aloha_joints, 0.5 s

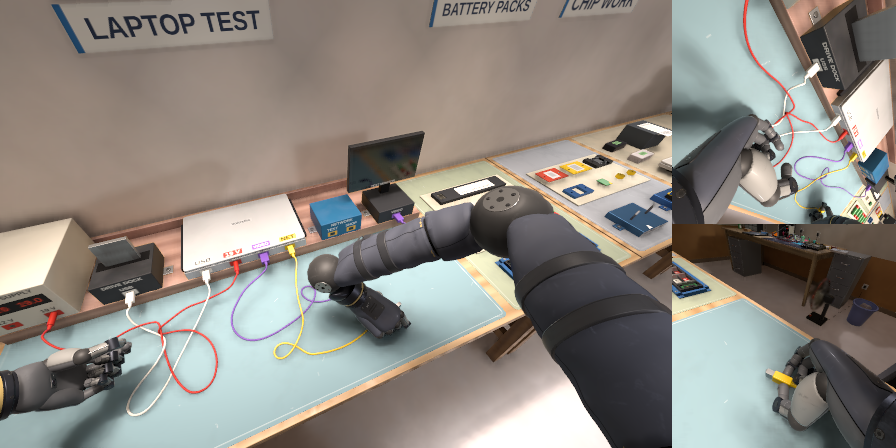R joints 87 1 -126 85 -87 99 46, 452 -117 816, 36 -32 -87, -67 -74 -1, 2, tips 18 34 105, 19 58 107, 6 44 72, -10 41 64, -21 39 58. L joints -37 24 53 131 84 -83 99, 317 364 932, 56 -81 -18, -23 -36 90, 11, tips 18 -29 106, 17 -65 107, 6 -44 74, -10 -40 66, -21 -39 59. Torso joints 690. Base. Camera 133 3 1405, 72 2 -69, 3 -100 0
[-0.654, 0.413, 0.918, 2.289, 1.458, -1.444, 1.730, 0.11, 0.018, -0.029, 0.106, 0.017, -0.065, 0.107, 0.006, -0.044, 0.074, -0.010, -0.040, 0.066, -0.021, -0.039, 0.059, 1.522, 0.023, -2.195, 1.489, -1.518, 1.733, 0.811, 0.02, 0.018, 0.034, 0.105, 0.019, 0.058, 0.107, 0.006, 0.044, 0.072, -0.010, 0.041, 0.064, -0.021, 0.039, 0.058, 0.690, 0.000, 0.000, 0.000]

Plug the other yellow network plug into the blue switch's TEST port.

[-0.655, 0.413, 0.918, 2.289, 1.459, -1.444, 1.729, 0.11, 0.018, -0.028, 0.106, 0.017, -0.065, 0.107, 0.006, -0.044, 0.074, -0.010, -0.040, 0.066, -0.021, -0.039, 0.059, 1.551, 0.033, -2.180, 1.519, -1.501, 1.749, 0.817, 0.00, 0.018, 0.036, 0.105, 0.019, 0.055, 0.106, 0.006, 0.044, 0.066, -0.010, 0.041, 0.059, -0.020, 0.040, 0.054, 0.690, 0.000, 0.000, 0.000]
